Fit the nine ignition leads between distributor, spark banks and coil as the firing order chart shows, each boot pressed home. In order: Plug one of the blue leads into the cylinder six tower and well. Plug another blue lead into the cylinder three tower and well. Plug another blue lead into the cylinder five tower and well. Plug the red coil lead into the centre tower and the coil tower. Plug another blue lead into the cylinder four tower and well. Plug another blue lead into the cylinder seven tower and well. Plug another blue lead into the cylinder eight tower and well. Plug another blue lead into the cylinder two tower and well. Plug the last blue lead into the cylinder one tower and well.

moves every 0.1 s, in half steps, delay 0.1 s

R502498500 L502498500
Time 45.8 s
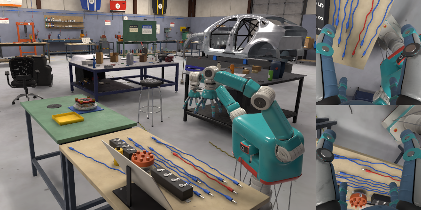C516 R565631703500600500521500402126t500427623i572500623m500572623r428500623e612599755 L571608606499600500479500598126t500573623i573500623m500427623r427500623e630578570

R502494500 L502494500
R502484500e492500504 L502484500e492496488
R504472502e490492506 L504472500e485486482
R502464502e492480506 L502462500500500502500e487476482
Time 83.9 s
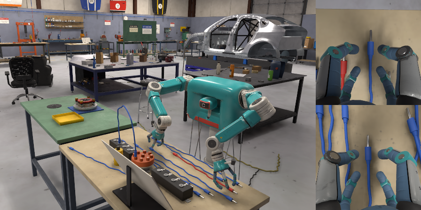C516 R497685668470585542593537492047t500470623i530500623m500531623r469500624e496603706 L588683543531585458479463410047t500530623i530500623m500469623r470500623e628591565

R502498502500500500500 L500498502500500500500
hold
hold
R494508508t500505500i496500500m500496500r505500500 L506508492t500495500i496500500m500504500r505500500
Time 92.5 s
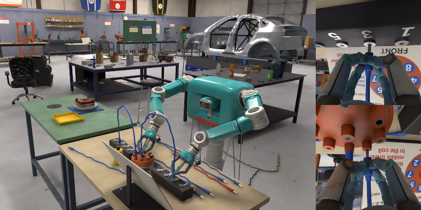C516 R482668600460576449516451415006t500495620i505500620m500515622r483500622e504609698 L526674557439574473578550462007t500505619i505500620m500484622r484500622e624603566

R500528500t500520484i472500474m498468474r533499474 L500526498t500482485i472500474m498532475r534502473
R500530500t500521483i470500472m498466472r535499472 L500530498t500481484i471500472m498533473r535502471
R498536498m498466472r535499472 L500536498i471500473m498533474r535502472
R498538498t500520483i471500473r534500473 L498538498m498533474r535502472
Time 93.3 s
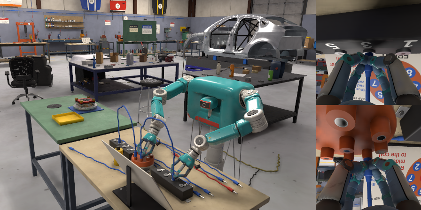C516 R482672600459575448516450415006t500496619i505500619m500515621r484500621e506613697 L525679557438574473577550462006t500504619i505500619m500485621r484500621e622607566

hold
R500510500t500517487i474500478m500470478r530500479 L500510500t500484487i474500478m500530478r531500478
R500502502t500508495i488500492m500486493r514500493e496490502 L502502502t500493496i488500493m500514493r515500493
R500500502t500499500i501500500m500500501r500500501 L502500502t500501500i501500500m500499500r500500501
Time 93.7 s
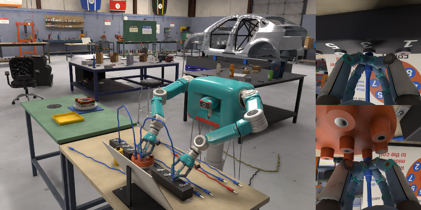C516 R482672600459575448516450415006t500496620i505500619m500515621r484500621e505613697 L525679557439574473578550462006t500504619i505500619m500485621r484500621e623606566

R502500502t500498500i502500500m500502500r499500500 L502498502t500502500i502500500m500498500r498500500
R502498502t500497500i502500500m500502500r498500500 L502498502t500503500i502500500m500498500r497500500
R502494504t500497499i503500499m500503499r497500499 L504494502t500503499i503500499m500498499r497500499e498490500
R510480514t500486501i513500501m500511500r489500500 L514480508t500514502i514500501m500489500r489500500
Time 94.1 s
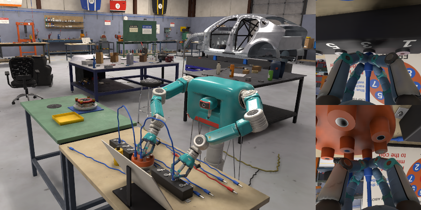C516 R482672600460576449516451414012t500493620i508500620m500518622r481500622e505611697 L526679557440575473578550462012t500507620i508500620m500482622r481500622e623606566

R519466525t500480502i519500502m500519500r482500500 L528464513t500519503i519500502m500482500r483500500
R529458535t500482503i518500503m500516501r486500501 L543458521t500518503i518500503m500485501r487500501
R537456545t500489502i513500502m500507501r494500501 L553456524500502500500t500511502i512500502m500494501r495500501
R544460565508494500500t500495501m500498501r502500501 L567458530498508492500t500506501m500501501r502500501
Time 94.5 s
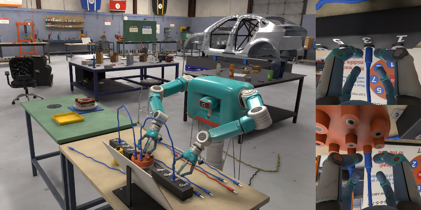C516 R487666606460576449516451414047t500473623i525500622m500534623r466500623e498605704 L532672560439575474578550462046t500526622i525500622m500467622r467500623e631599564

R541468583516486500500m500496500 L575464530496514484500
R517486586526478499500 L557480518493524474500i502500500m500503500
R490504578534470499500t500499500r502500500 L530496501491532466500
R476514571540466499500 L518504491489534462500m500501500
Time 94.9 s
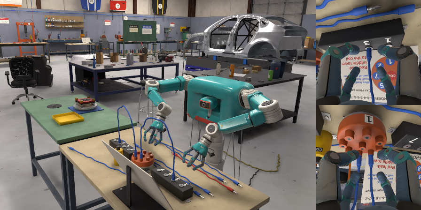C516 R493661621464581454524460412048t500470623i530500623m500531623r468500623e491599713 L545667565445581477579540453048t500530623i529500623m500469623r469500623e638592564

R474514569542464499500e485472526 L516504492489536460500
R476512569540464501500 L518502493491536460500
R476512571540466501500 L520504493491536460500e462478509
R476514571540466499500 L518504493489536462500e460484509
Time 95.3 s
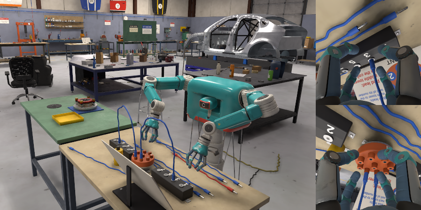C516 R487665638475593474550490414048t500470623i530500623m500531623r469500623e487593721 L549669563468593483569510428047t500530623i530500623m500470623r470500623e630585565

R476514569540466499500 L516504494489536462500
R476514569540466501500 L518506493489536460500
R478514569540466501500 L520506493489536460500
R476516569540464499500 L518504493489536462500
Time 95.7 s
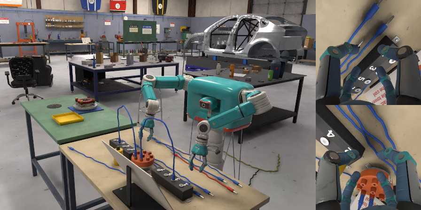C516 R482668651479598494568510427048t500470623i530500623m500531623r469500623e486592723 L553670561488597481550490414047t500530623i530500623m500470623r470500623e624584567

R476516569540464499500 L518504493489534462500
R478514569540466501500 L520506495489534460500
R478516569538466501500e500494502 L518506495489534462500
R480520559536468501500e502504494 L516512494489532466500
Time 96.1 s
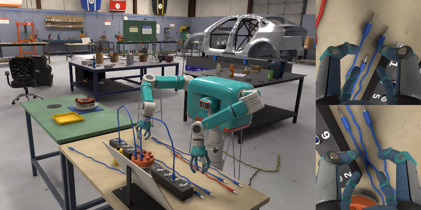C516 R477672667478596518584528453048t500470623i530500623m500531623r469500623e486593725 L557672560511596474521472406047t500530623i530500623m500470623r470500623e615584569

R483524547532472501500e504512488 L516520494491530470500
R489536532528476499500 L514534492493526472500
R491542522524480499500 L512540488493522476500
R492544516520482501500 L512542490493518480500
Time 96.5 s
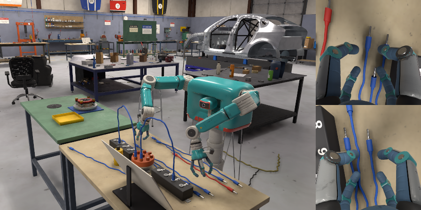C516 R473678677473590535591536480048t500470623i530500623m500531623r469500623e486595723 L561676558525590463492464407047t500530623i530500623m500470623r470500623e607588572

R494534512516486502500 L510534492494514484500
R498518506 L506520496
R500504502502498500500 L502506500500502498500
hold
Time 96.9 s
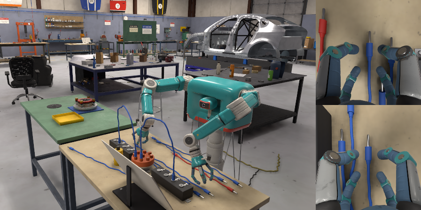C516 R471685680469585543593537493048t500470623i530500623m500531623r469500623e488600719 L562684555532585457479462410047t500530623i530500623m500470623r470500623e603594574

hold
R494508510t500504500i497500500m500496500r505500500 L506508494t500495500i497500501m500504500r505500500e498498502
R489518518t500505500i496500500m500495500 L514518484500502500500i496500501m500505500r506500500e502510496
R487524524t500505500r505500500 L515524480t500495500i496500500m500505500e506518496
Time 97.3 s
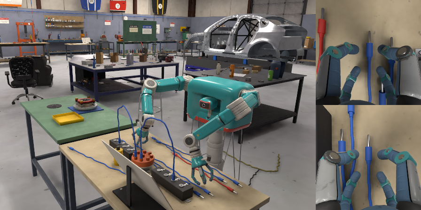C516 R471686681469585543593537493047t500470623i529500623m500531623r470500623e488601719 L563685555532585458479463410046t500530623i530500623m500470623r470500624e603594574

R489526522500498500500t500504500i496500500m500495500r504500500 L515526482t500498499m500502499r503500499
R492522516t500506498i491500497m500491497r510500497 L512522488t500493498i490500497m500509497r510500497
R494520510t500501500i498500500m500498500r502500500 L506520494498502502500t500499500i497500500m500502500r501500500
R498518506t500506498i493500498m500492498r509500497 L504520498t500496499i493500498m500506499r507500498
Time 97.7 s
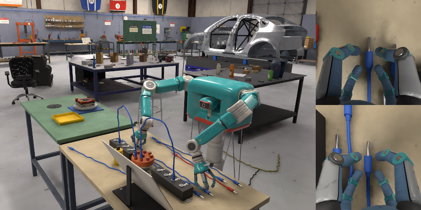C516 R468692685469585542593537494034t500476623i524500622m500524623r476500623e487604722 L566691551531585457478463410035t500524623i525500623m500475622r476500623e604597573

R500518502t500498501i502500502m500502502r497500501 L504518498500500500500t500502501i502500501m500498501r497500501
R500510502m500502501 Lm500498501
Rr495500501 L502502502r496500501
Rm500505502r494500502 Lr495500502
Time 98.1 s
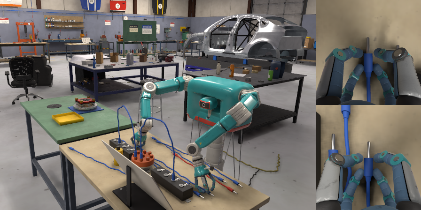C516 R468695686469585542593537494028t500478623i522500623m500520622r480500622e487606722 L566694550531585457477463410030t500523623i522500622m500479622r480500622e603600573

Ri501500500m500506502r494500502 Lm500496502
Rt500504500i495500500m500500502r499500502 Lt500496500i496500500m500500502r500500502
Rt500505500m500498502r501500502 Lt500495500m500502501r502500501
Rt500505500i495500500r502500501 Li495500500m500502501r503500501
Rt500505500i494500500m500502501r498500501 Lt500495500i495500500r499500501
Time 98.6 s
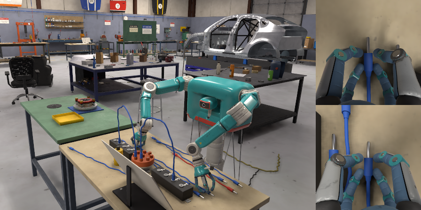C516 R468695685469585542593537494024t500480623i519500623m500518623r481500623e487606722 L566694551531585457477462410025t500519623i520500623m500481623r481500623e603600573

Rt500505500i494500500m500503500 L502500500t500495500i495500500m500498500
Rt500505500i494500500 Lt500495500i495500500r498500500
Rt500505500i494500500 Lt500495500i495500500
Rt500505500i494500500 Lt500495500i495500500m500498501
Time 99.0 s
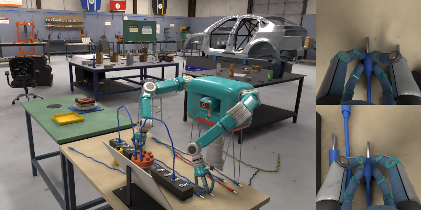C516 R468695685469585542593537494020t500485623i514500624m500519622r481500622e487606722 L566694551531585457477463410020t500514623i516500623m500480622r481500622e603600573

Rt500505500i499500499 Lt500495500i495500500
Rt500505497i490500495m500494498r506500498 Lt500498500i498500500
Rt500509494i483500490m500486494r514500494 Lt500492495i486500492m500512495r513500495
R502502502t500504496i489500494m500492497r508500497 Lt500495497i491500495m500507497r509500497
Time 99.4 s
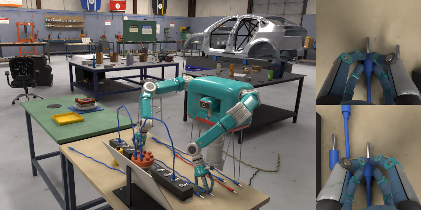C516 R467695686469585542593537494016t500489623i513500624m500518622r482500622e487606722 L566694550531585457477462410017t500511623i513500624m500481622r481500622e603600573

R502500502t500504497i488500494 L502498502t500494497i490500495m500508497r509500497
R506490502t500505497i487500493m500492497r508500497 L504490506t500494497i488500494m500508497r508500497
R512480504t500506497i485500492m500491496r509500496 L510478512t500493496i487500493m500510496r510500496
R516470508500502500500t500505498m500489495r512500495 L517468518t500493496m500512495r511500495
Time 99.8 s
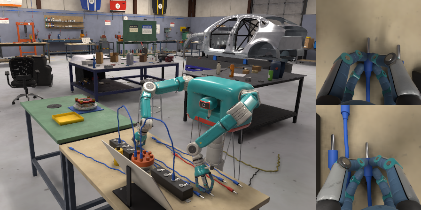C516 R469694686469585542593537494011t500492620i507500621m500517622r482500622e487605722 L567693552531585457477463410012t500507621i508500621m500482622r483500622e604598573

R522464509500504500500t500505498i492500496m500489495r514500493 L523462523500498500500t500494497i490500494r513500494
R530452511498508500500t500506497i489500493 L531454531502492500500t500494497i489500494m500513494r514500494
R536440513496512498500i488500493m499488494r516500492e493454518 L539444537504486502500t500493496i488500493m500514493r515500493e534450489
R536428513492522490500t500507496i487500491m499487493r517500491e489448532 L537430531512476508500i487500492m500515492r516500492e548442487
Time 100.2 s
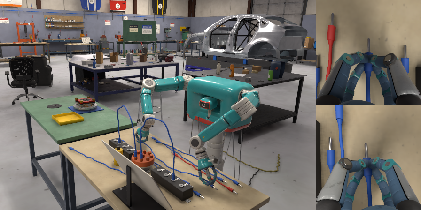C516 R474684688471586543592537488010t500493620i506500621m500516621r482500622e485598726 L573684558533585460482464409010t500506621i507500621m500483622r483500622e610590571

R534422513483530482500i486500491m499486493r518500491e488450550 L531422519520466511500t500492495i486500491m500516492r517500491
R530416509477534481500t500508495i485500490m499485492r519500490 L524418509526462515500t500491495i485500491m500517491r518500490
R524410501473534481500t500509495i484500489m499484491r520500489 L518414505529462517500t500491494i484500490m500518490r519500489
R518396489467530481500t500509494i483500488m499483490r521500488 L506400504527466527500t500490494i483500489m500519490r520500489
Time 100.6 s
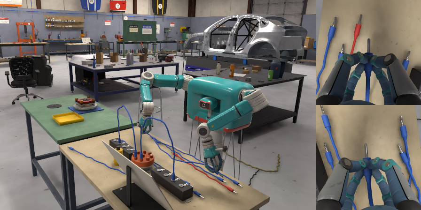C516 R480670690489593535591523466009t500493620i506500620m500516621r482500622e483590735 L578669561531593480507477403009t500505620i507500621m500483622r483500622e621581568

R509386476460524485500t500510493i482500487m499482489r523500486 L496388502525474533500t500490493i482500488m500520489r521500488
R501382464456518493500t500511493i481500486m499481489r524500486e506450562 L482382501519482539500t500489493i481500487m500521488r522500487e582456506
R495384454454510497500i480500485m499480488r525500485e510452550 L470384499515488544500t500488492i480500486m500522487r523500486
R488386448452506499500t500512492i479500484m498479487r526499484 L464386499511492548500i479500485m500523486r524500485
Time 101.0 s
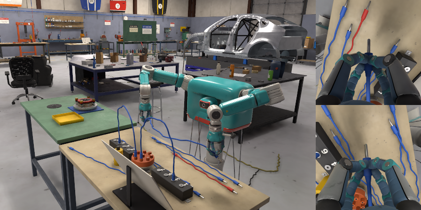C516 R482646683501600507585503447008t500494620i505500620m500515621r482500622e483579749 L575646562507600500527498404008t500505620i507500621m500483622r484500622e639573568

R486390444452508501500m498479487r527499483 L460392499509492548500t500487491i478500484m500524485r525500484
R488406434452512503500t500513491i478500483m498478486r527499482 L452408503509488548500t500487490i477500483m500525484r526500483
R490428424452518503500m498479486r527499482 L440432508509482548500
R489464412456526503500m498479487r527499482 L428472512507474544500r526500483
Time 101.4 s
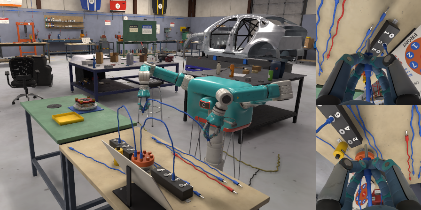C516 R479625668499596471581484444007t500494620i505500620m500515621r482500622e485573756 L564625562472596507532516407007t500504620i506500620m500484622r484500622e651569569

R491500402460530503500t500514490i477500481m498477485r529499480 L420512516507468538500t500487491
R493536400466536503500t500516488i474500478m498475482r531499477e494520444 L417550521507464532500t500486490i476500481m499527482r528500481e464508493
R495562404474538501500i474500477m498474482r532499477e496528432 L417576523505460526500t500484488i473500477m499530479r530500478
R499574408480538499500t500517487i473500476m498473481r533499475e500536420 L421586524505460520500t500483487i472500476m499531477r531500477
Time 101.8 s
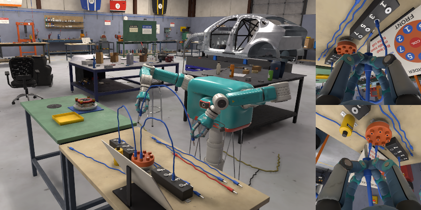C516 R477627647486585448567469432006t500494619i505500620m500514621r482500622e484576749 L546630565447585501548530417006t500504619i506500620m500484622r484500622e648570569

R499580412482538499500i472500475m498472480r534499475 L425592524505462518500t500483486i472500475r532500476
R499580412482536501500t500518486i472500474m498472479r534498473 L427592524505462518500i471500474m500532476r533500475
R497582414482536501500t500518485i471500473m497471478r535498472 L427592526505462518500t500482485i470500473m500533474r533500474
R494576428486534500500t500519485i471500472m497470477r536498471 L434584516504466514500t500482485i470500472m500534473r534500473
